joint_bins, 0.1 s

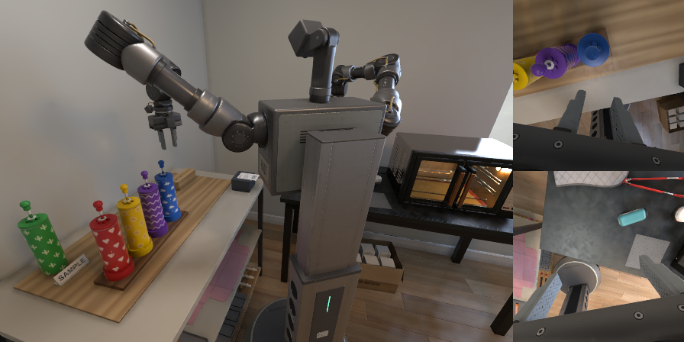R joints 126 38 -130 87 -76 28 133, 564 -387 1182, 0 0 -100, 0 -100 0, 110. L joints 7 130 -6 130 -64 31 -14, 306 497 1226, 0 0 -100, 54 -84 0, 37. Torso joints 842. Base. Camera -647 370 1532, 88 -21 -43, -24 -97 0

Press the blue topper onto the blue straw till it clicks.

128 128 128 128 128 128 128 255 129 128 129 129 128 129 129 85 128 128 128 128
